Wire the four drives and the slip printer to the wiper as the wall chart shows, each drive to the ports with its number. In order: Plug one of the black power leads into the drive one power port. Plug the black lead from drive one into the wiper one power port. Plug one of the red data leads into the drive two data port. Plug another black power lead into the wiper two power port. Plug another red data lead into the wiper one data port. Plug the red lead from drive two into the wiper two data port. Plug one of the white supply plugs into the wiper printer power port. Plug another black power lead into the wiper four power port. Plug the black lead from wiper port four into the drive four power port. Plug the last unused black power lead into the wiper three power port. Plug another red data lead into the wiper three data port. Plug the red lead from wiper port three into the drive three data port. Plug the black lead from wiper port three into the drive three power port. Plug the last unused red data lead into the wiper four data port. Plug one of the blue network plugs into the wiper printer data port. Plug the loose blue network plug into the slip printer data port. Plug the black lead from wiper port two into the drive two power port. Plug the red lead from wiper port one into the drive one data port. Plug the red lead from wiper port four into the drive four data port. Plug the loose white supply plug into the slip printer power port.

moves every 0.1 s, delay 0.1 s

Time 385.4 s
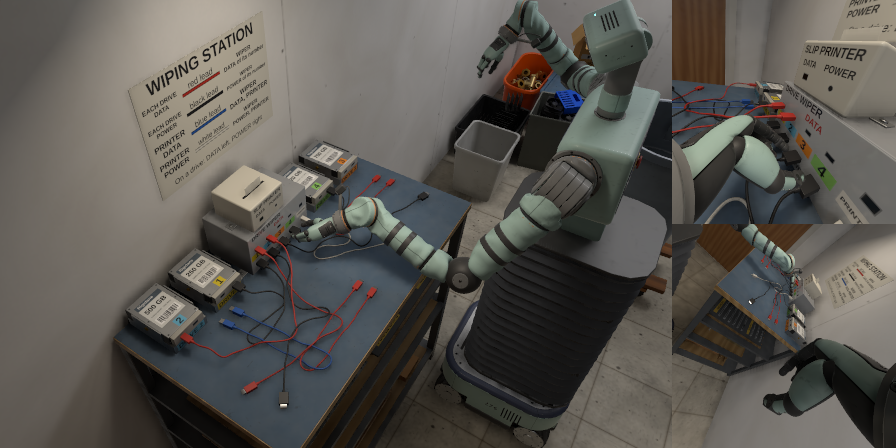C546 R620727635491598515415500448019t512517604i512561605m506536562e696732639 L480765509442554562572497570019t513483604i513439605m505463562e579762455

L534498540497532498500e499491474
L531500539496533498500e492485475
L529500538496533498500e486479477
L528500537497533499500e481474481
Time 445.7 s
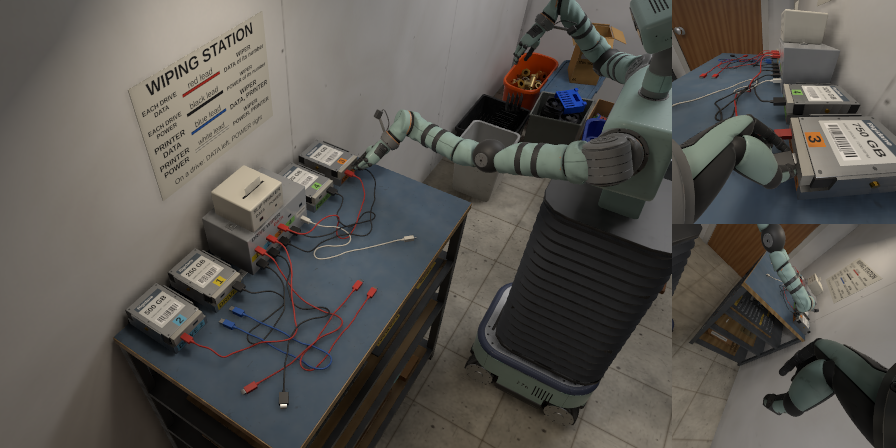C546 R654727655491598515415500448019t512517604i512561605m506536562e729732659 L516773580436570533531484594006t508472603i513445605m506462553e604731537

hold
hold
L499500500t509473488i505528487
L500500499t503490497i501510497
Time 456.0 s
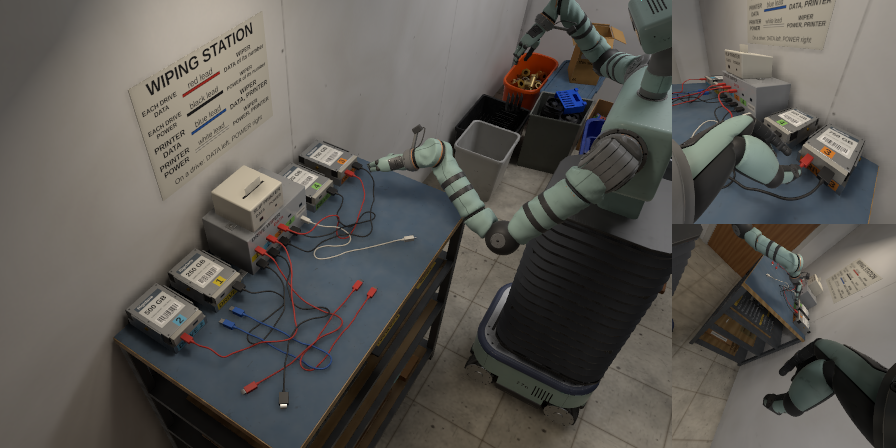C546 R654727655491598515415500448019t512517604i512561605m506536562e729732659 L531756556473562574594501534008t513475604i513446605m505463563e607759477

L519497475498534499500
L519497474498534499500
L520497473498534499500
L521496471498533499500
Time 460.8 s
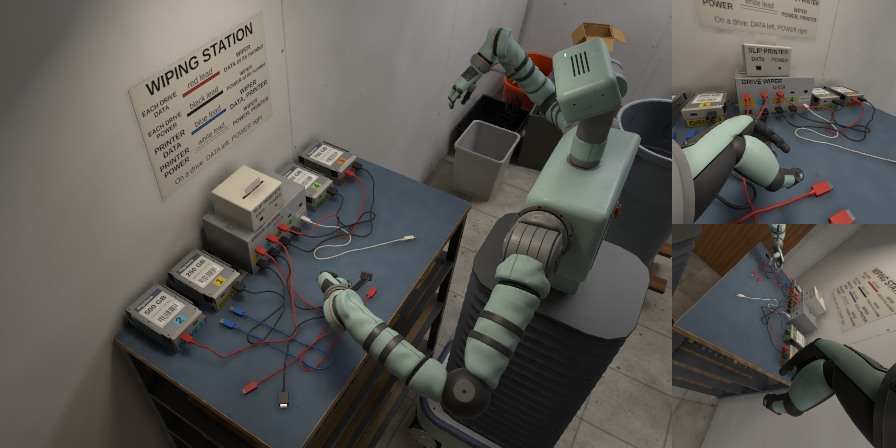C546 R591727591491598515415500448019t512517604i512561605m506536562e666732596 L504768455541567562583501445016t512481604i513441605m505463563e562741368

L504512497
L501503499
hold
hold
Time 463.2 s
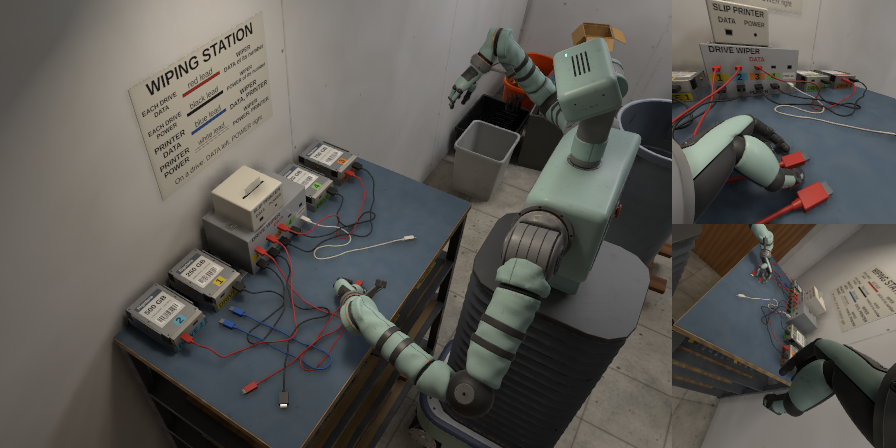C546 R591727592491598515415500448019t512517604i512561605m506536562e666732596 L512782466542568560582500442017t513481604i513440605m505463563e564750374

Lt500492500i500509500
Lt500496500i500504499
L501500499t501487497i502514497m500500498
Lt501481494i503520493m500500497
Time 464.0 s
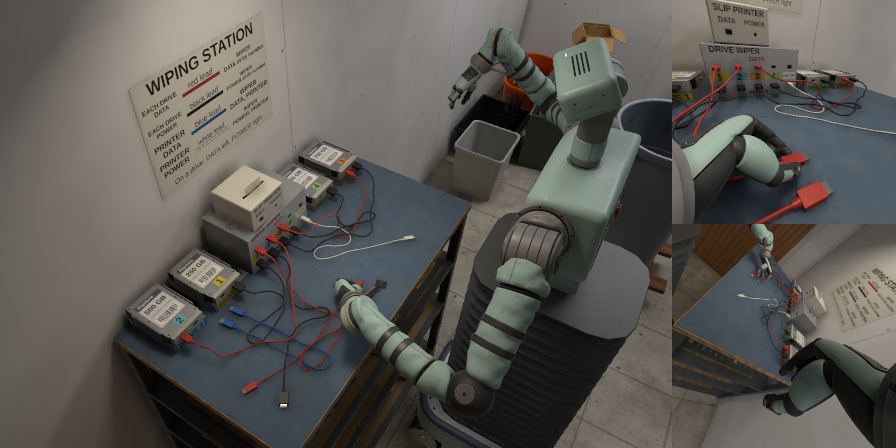C546 R591727592491598515415500448019t512517604i512561605m506536562e666732596 L512782466542568560582500443004t514473604i513450604m505463559e564750374

Li501506498m500500497
hold
L501497500
L501485500500499500500m500500498e499496497
L500470500500496500500e497489492
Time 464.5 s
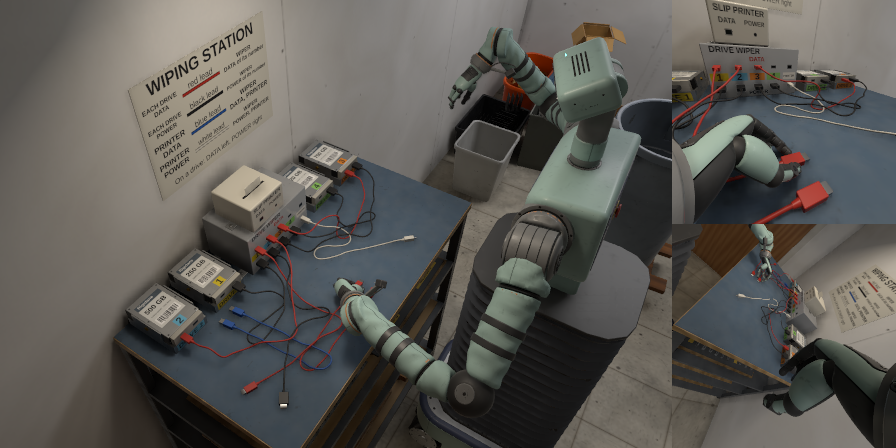C546 R590727592491598515415500448019t512517604i512561605m506536562e666732596 L512780466542568561582500443005t513473604i513449604m506463556e563749374

L500459501500487500500e498482487
L499453504500478500500t501494498m500499498e501485488
L495458511501474500500t501491497i501509497e498502503
L489467518502471500500t502489497i502511497e493521521
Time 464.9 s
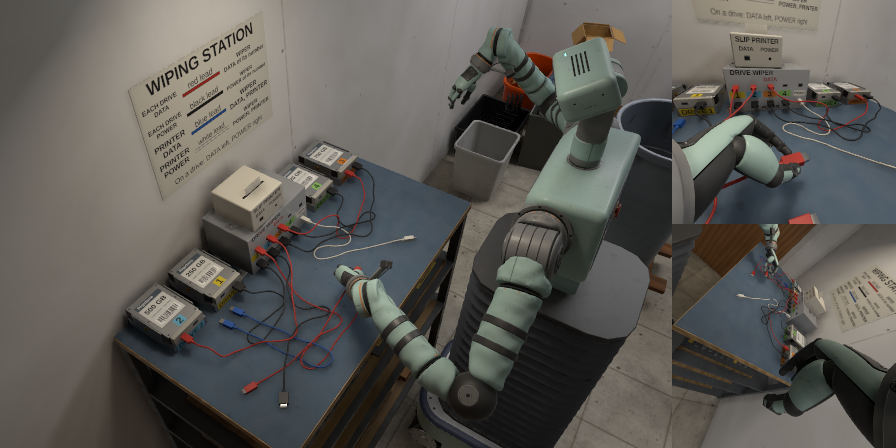C546 R591727591491598515415500448019t512517604i512561605m506536562e666732595 L510762469523568570595500469005t513473604i513449604m506462553e563745370

L483478523501470500500t502487496i502513496e489533537
L480486526501470500500t502485495i503515494e486537551
L479492527501470500500t502484494i503517493e487537560
L480496527500470501500t502483493i503518492
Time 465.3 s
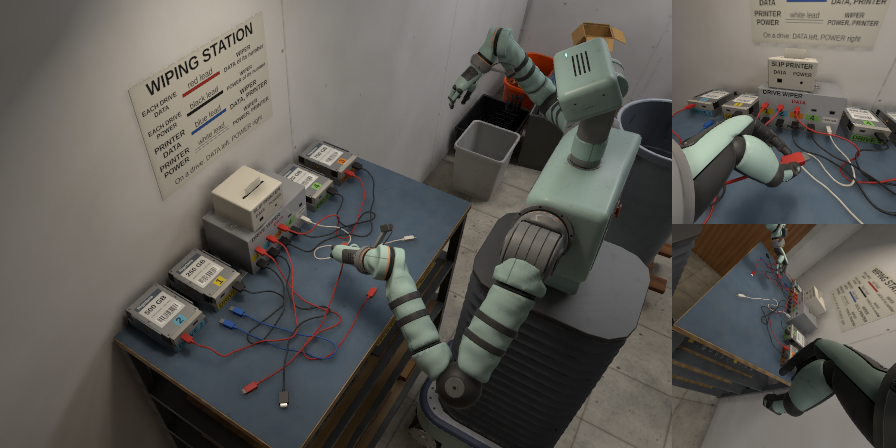C546 R590727592491598515415500448019t512517604i512561605m506536562e666732596 L501755478494567574600500508004t513473604i514450605m506462553e558760390

L481498528500470501500t502481493i503518492
L480498530500470500500
L479499532500471500500
L477501534500471500500t505483494i495518492e493500575
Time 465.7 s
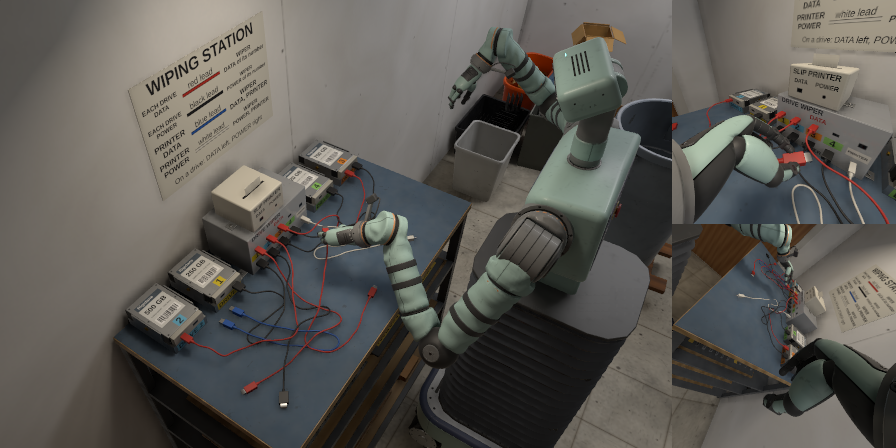C546 R591727592491598515415500448019t512517604i512561605m506536562e666732596 L490755490462566565586500551001t510471603i524452604m506462553e555768423

L474504537499472500500t508484494i492517492e491489571
L474508536499475500500t503494497i497505498e491482564
L480513527499484500500t503510505i496489505m500501510e493484540
L491511512499494500500t504505503i498493503m500501509e496493515
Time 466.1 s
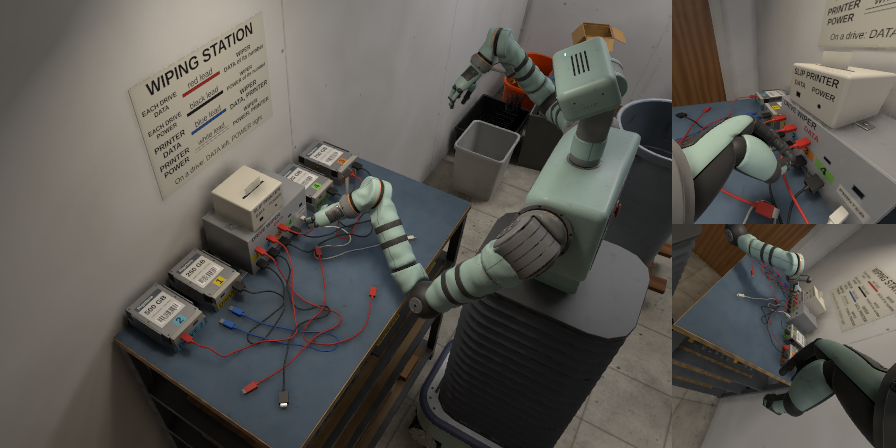C546 R591727592491598515415500448019t512517604i512561605m506536562e666732595 L478757505440566545560500580000t509461600i517461601m506462553e552763448

Lt504509504i497489504m500501508
Li499496502
Li499497501
hold
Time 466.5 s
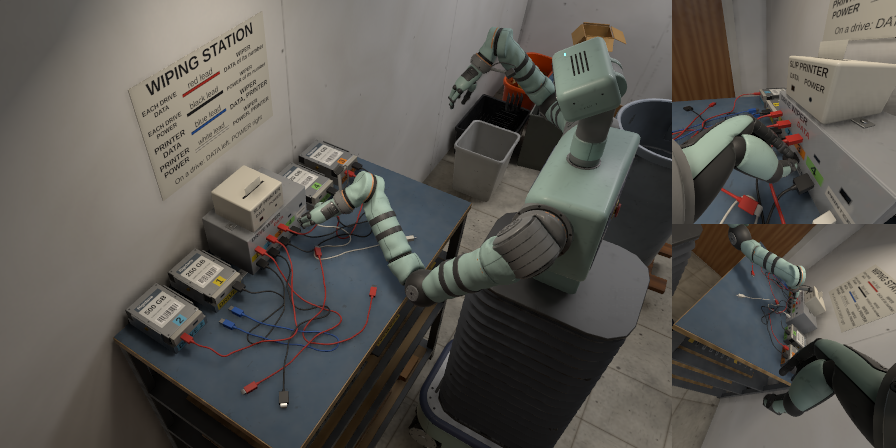C546 R591727592491598515415500448019t512517604i512561605m506536562e666732596 L477759506439566543558501582000t513469604i514451606m506464562e552763448

L503498498500500500500t500505501i499496500
L510495492t500510500i499490500
L519492485t500510500i499490500
L528490480
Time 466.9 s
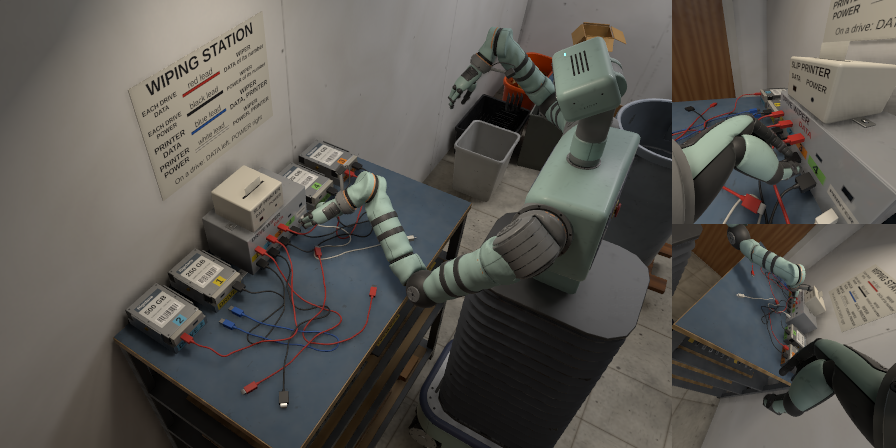C546 R591727592491598515415500448019t512517604i512561605m506536562e666732596 L480758504439566543558501581008t513476605i513446605m506464562e555765447

L532489477e520514491
L533489477i500499500e520513491
L530489479e520511494
L524491483e517508497
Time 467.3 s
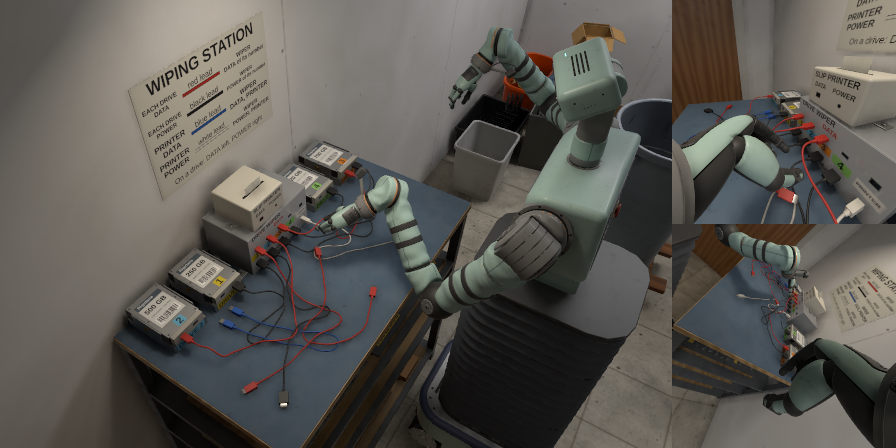C546 R591727592491598515415500448019t512517604i512561605m506536562e666732596 L494754495439566544558501581016t513481604i512441605m506464562e564771443

L517494488e512505498
L509497493
hold
hold
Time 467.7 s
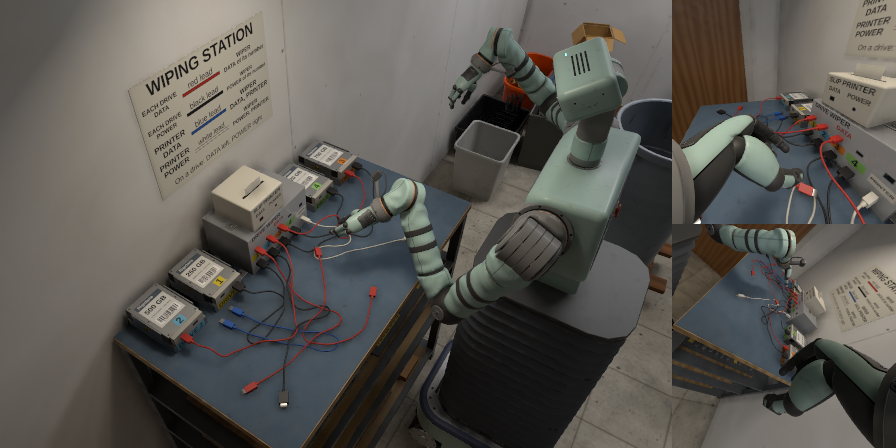C546 R591727592491598515415500448019t512517604i512561605m506536562e666732596 L500752491439566543558501581016t513481604i513441605m506464562e568773442

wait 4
L500499498
hold
hold
hold
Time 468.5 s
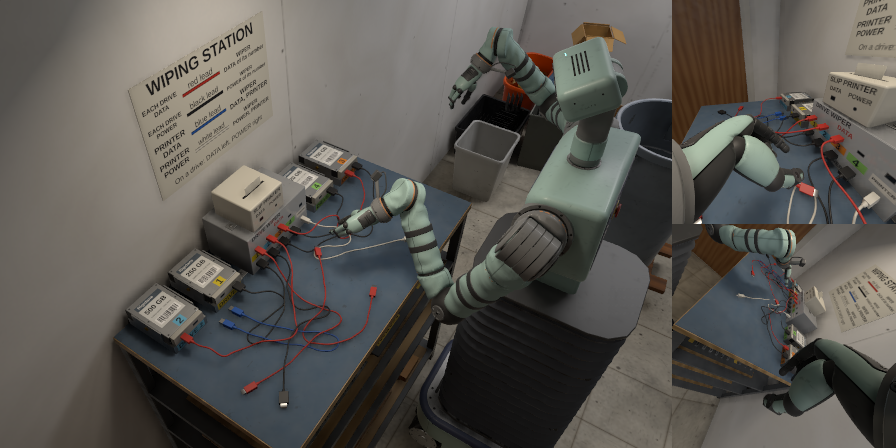C546 R591727592491598515415500448019t512517604i512561605m506536562e666732596 L500752491439566543558501582016t513481604i513441605m506464562e568773442

L504494504500501501500
L518481520500503504500e497495515
L538460539499506509500e495489530
L557442549499508514500e495483542
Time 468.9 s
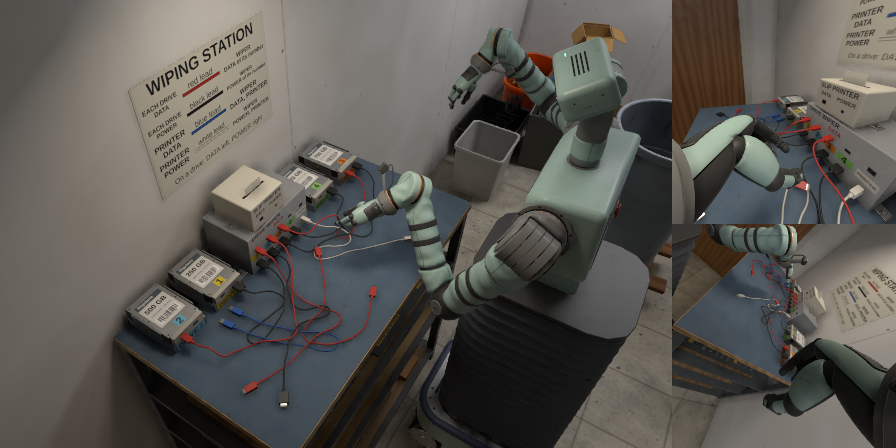C546 R591727592491598515415500448019t512517604i512561605m506536562e666732596 L508743500436562545562506579016t513481604i513441605m506464562e567770449

L569434545500508518500e498479545
L565440531502507518500e500480539
L545459516502505513500e500486525
L520481504501502507500e499493511
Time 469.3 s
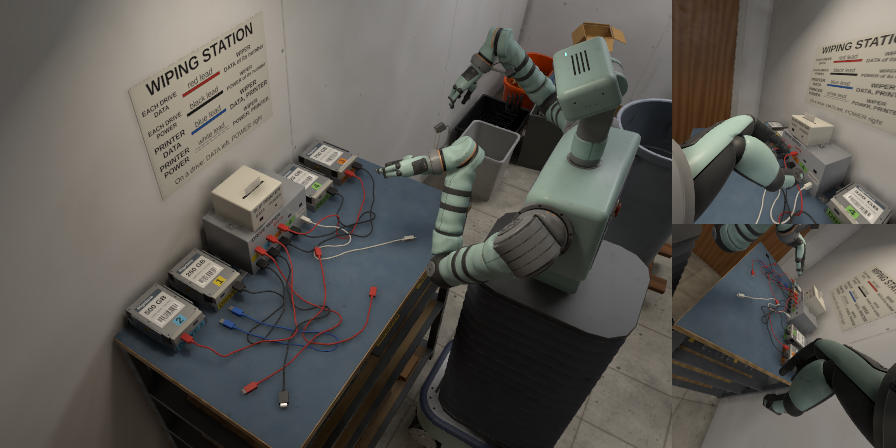C546 R591727592491598515415500448019t512517604i512561605m506536562e666732596 L534719515428545553566520573016t513481604i513441605m506464562e567763465

L505494499e499497503
hold
hold
hold
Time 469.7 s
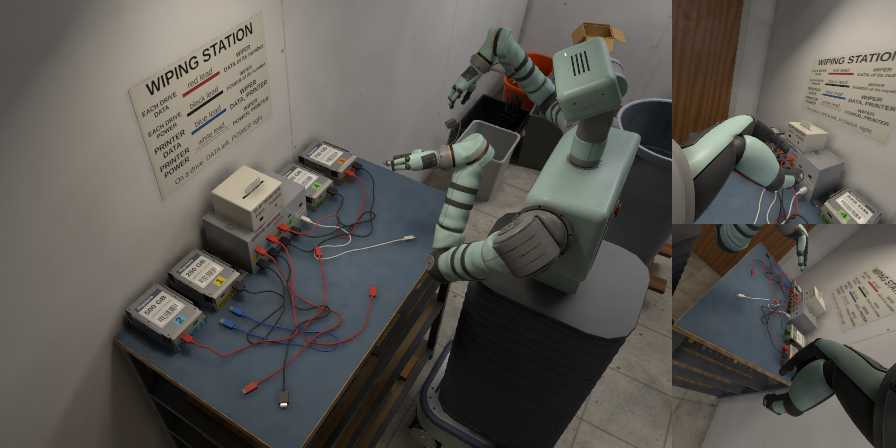C546 R590727592491598515415500448019t512517604i512561605m506536562e666732596 L535718515427544553566521572016t513481604i513441605m506464562e567762466

L500499500500501500500
L496501502498503500500
L492503504494507501500
L487505506490510502500e472494485
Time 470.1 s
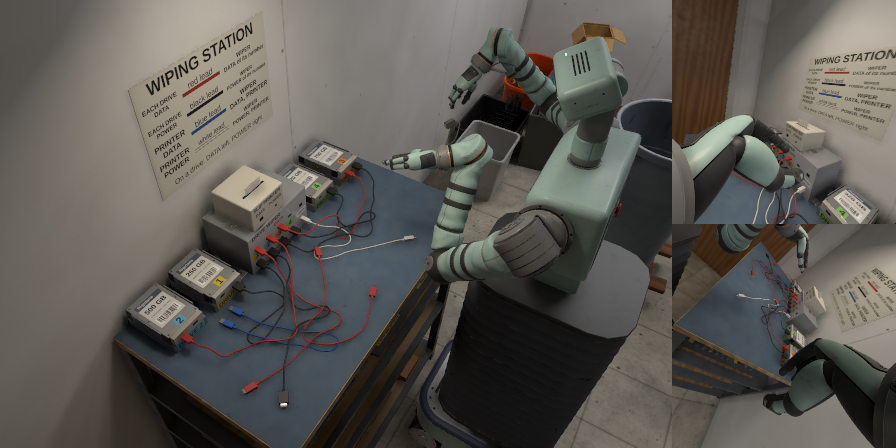C546 R591727592491598515415500448019t512517604i512561605m506536562e666732596 L532719517431547555571527566016t513481604i513441605m506464562e564762464

L482508507486513502500e462490480
L479511507481516502500e457485474
L475513503478517501500e452479469
L472514497475517499500e450471463
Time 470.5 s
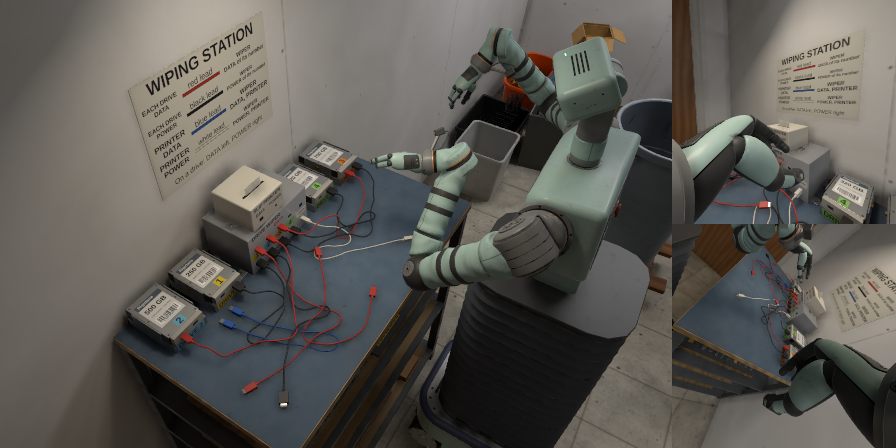C546 R591727592491598515415500448019t512517604i512561605m506536562e666732596 L522726520442562554582544537016t513481604i513441605m506464562e545756453

L469514488472516497500e451463458
L468513478470515495500e454454453
L469511467469512493500e459448450
L471506457470509490500e468444449
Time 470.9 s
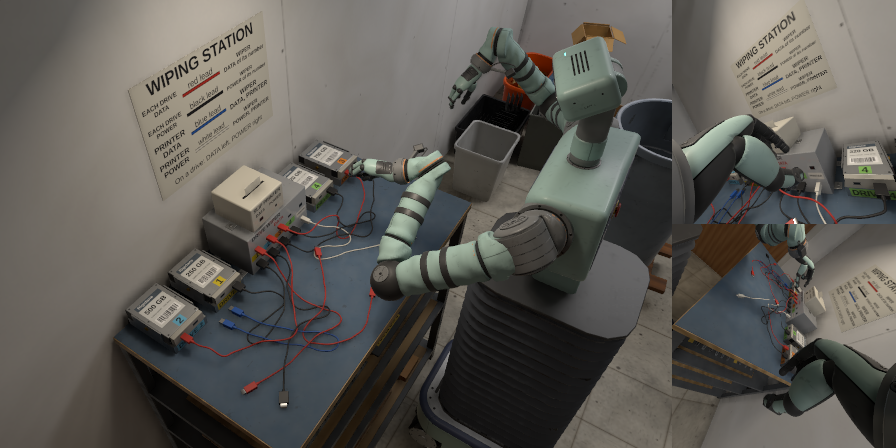C546 R591727592491598515415500448019t512517604i512561605m506536562e666732596 L510732511455582534588548502016t513481604i513441605m506464562e525737433

L475501449472506487500e478442448
L482497444475503486500e488442449
L489493443479500485500e497444453
L495489445483498485500e504449457
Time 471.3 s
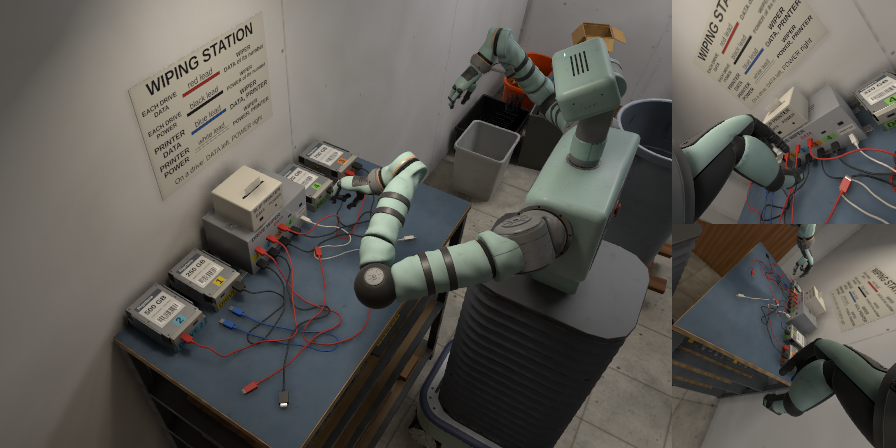C546 R591727592491598515415500448019t512517604i512561605m506536562e666732595 L502733487473596502595527482016t513481604i513441605m506464562e519712410

L501487450486497485500e508458463
L504488457489497486500e511465470
L506489466493497489500e512471476
L506491476495497492500
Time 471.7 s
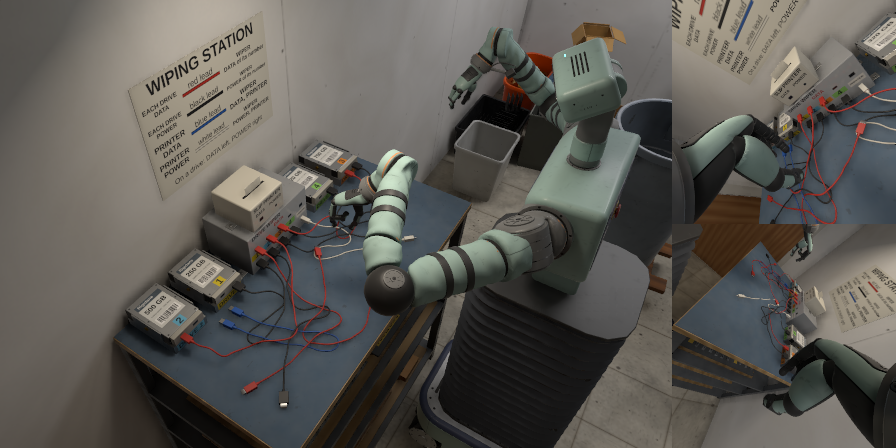C546 R591727592491598515415500448019t512517604i512561605m506536562e666732596 L504728467492599485598505483016t513481604i513441605m506464562e524695395

L505494486497498495500
L502496494
L501498498500500499500
hold
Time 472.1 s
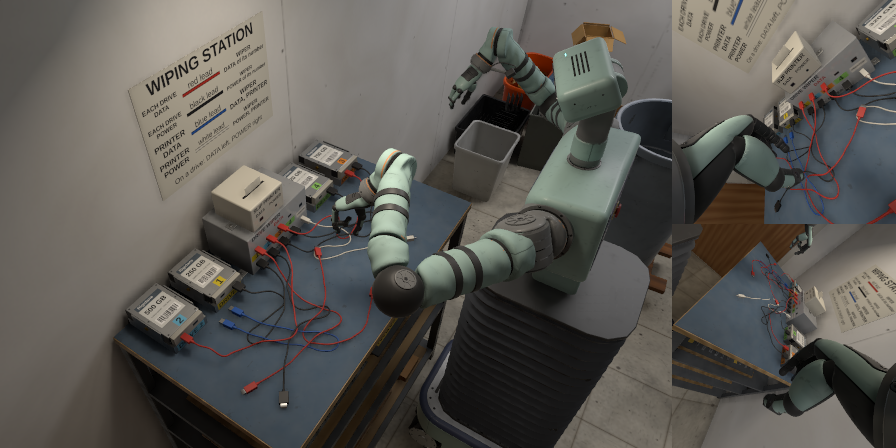C546 R591727592491598515415500448019t512517604i512561605m506536562e666732596 L505727463497598483599500485016t513481604i513441605m506464562e526692393

hold
hold
B500504500
B500511500
B500520500
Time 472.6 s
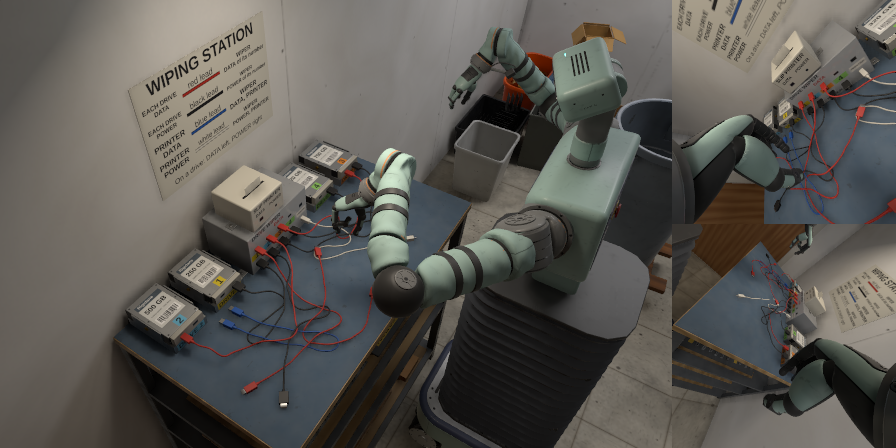C546 R590727591491598515415500448019t512517604i512561605m506536562e665732594 L504726462497598482599500485016t513481604i513441605m506464562e524692391

B500530500
L497501494 B500539500
B500546500
B500553500
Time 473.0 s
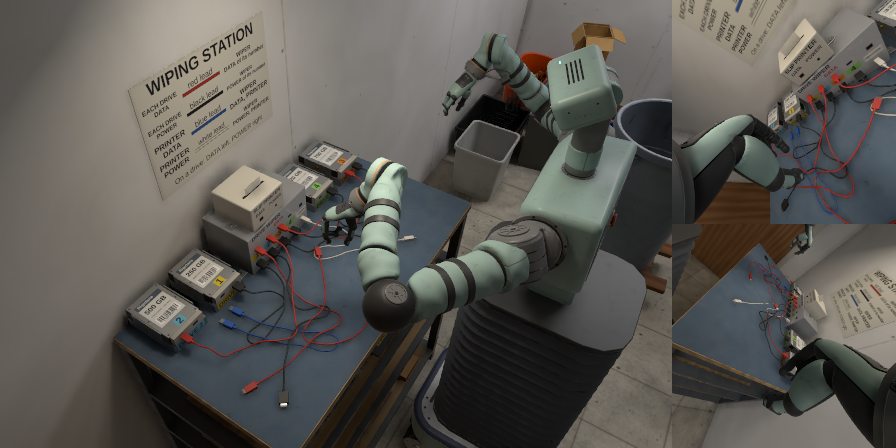C546 R582727579491598515415500448019t512517604i512561605m506536562e655732580 L496727450497598482599500485016t513481604i513441605m506464562e516692377

B500559500
B500562501
B500565501
B500567500
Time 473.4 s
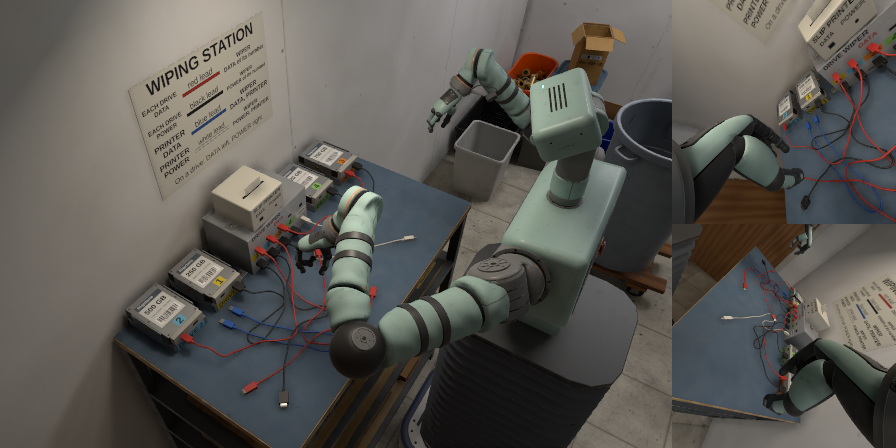C546 R567727557491598515415500448019t512517604i512561605m506536562e640732557 L482727428497598482599500485016t513481604i513441605m506464562e500692354

B500568500
B500566501
B500564501
B500560500
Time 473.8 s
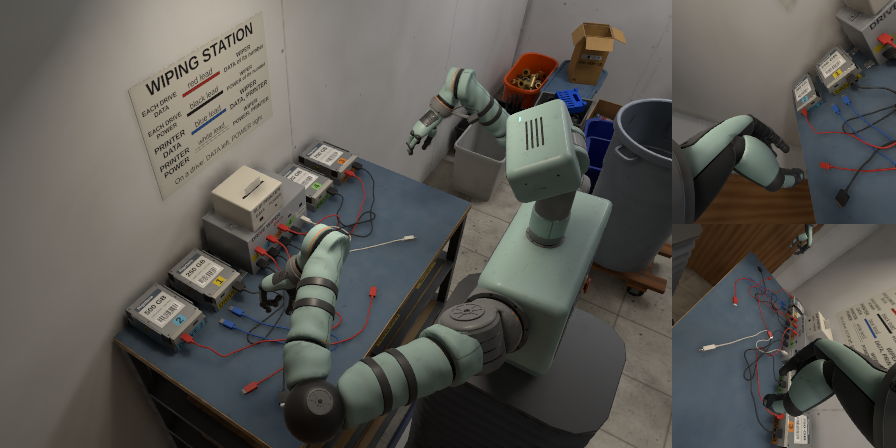C546 R550727531491598515415500448019t512517604i512561605m506536562e624732533 L465727403498598483599500485016t513481604i513441605m506464562e484692330

B500555500
B500549500
B500541500
B500533500
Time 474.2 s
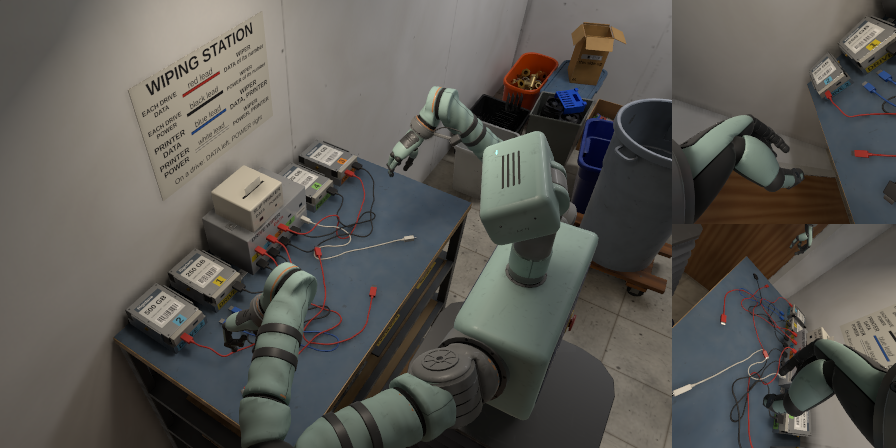C546 R537727512491598515415500448019t512517604i512561605m506536562e612732515 L452727383498598483599500485016t513481604i513441605m506464562e472692312

B500525500
B500515500
B500506500
hold
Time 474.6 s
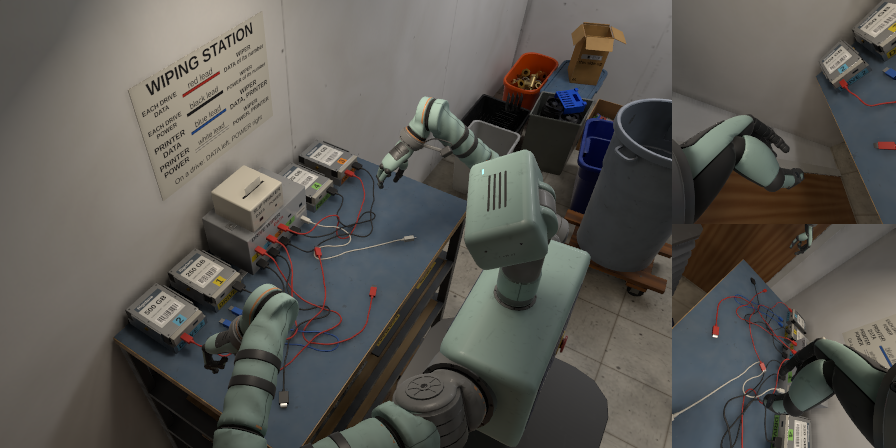C546 R532727504491598515415500448019t512517604i512561605m506536562e608732508 L446727375498598483599500485016t513481604i513441605m506464562e468692306

hold
hold
hold
hold
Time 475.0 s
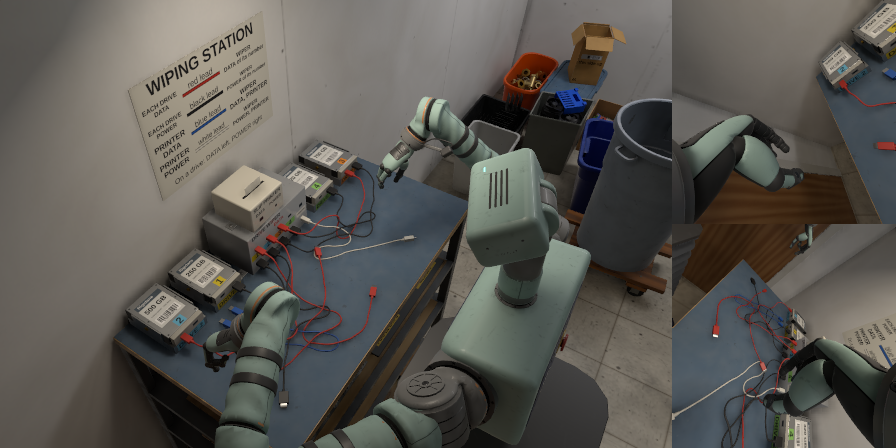C546 R533727505491598515415500448019t512517604i512561605m506536562e608732509 L447727376497598482599500485016t513481604i513441605m506464562e468692305

hold
R498499496502497500500
R495501492504491499500
R490502488507486498500
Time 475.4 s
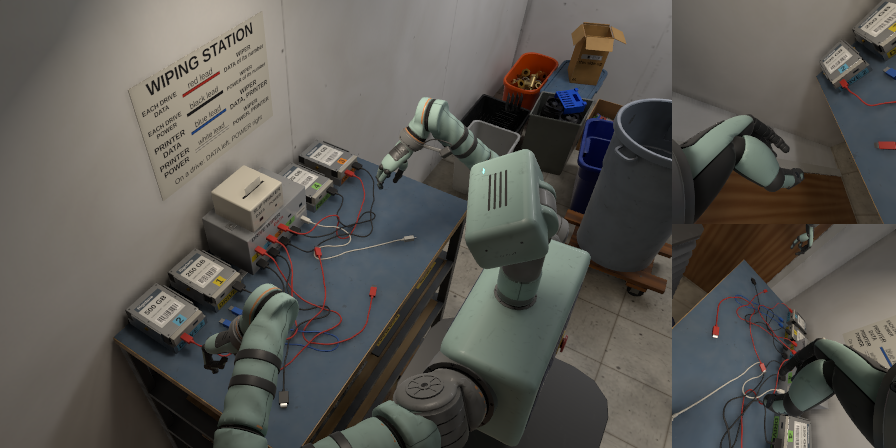C546 R531727503491598517417501444019t512517604i512561605m506536562e606732509 L447727376497598483599500485016t513481604i513441605m506464562e468692305

R486502483511480497500e482488505
R484503477514474496500e479484506
R483504474516470495500e473483505
R483506473517465494500e471479505
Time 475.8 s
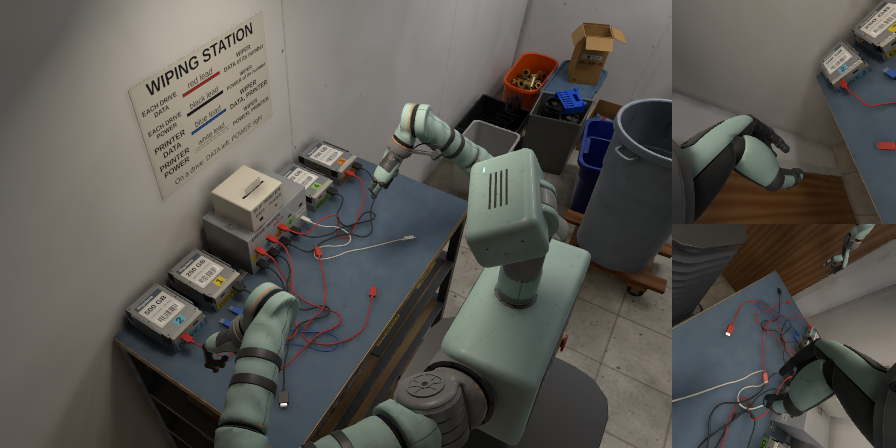C546 R525729496489594531441518422019t512517604i512561605m506536562e596725511 L447727376497598482599500485016t513481604i513441605m506464562e468692305

R485507473519461493500e470474504
R488507474521459492500e470470502
R491508478521457490500e470466500
R495508483521456487500e471463498
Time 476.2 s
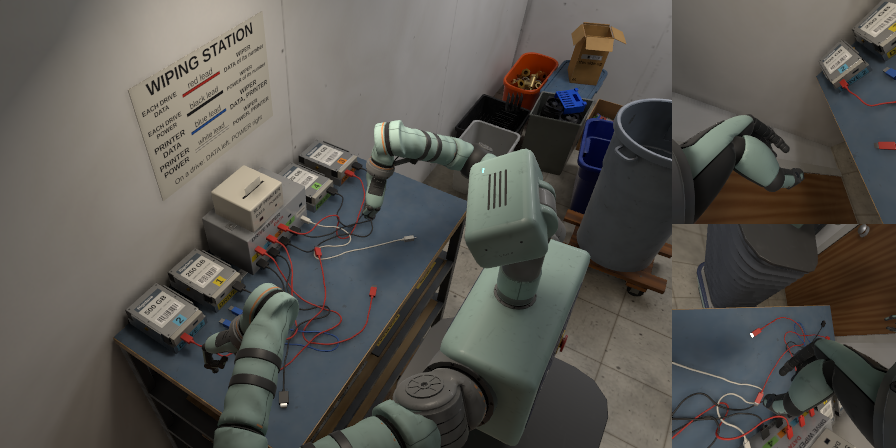C546 R517732485476584548497549413019t512517604i512561605m506536562e583711513 L447727376497598482599500485016t513481604i513441605m506464562e468692305

R499508489521456485500e474461496
R503507497520458482500e478458494
R507505504519461480500e482457492
R511502511518465478500e485458490
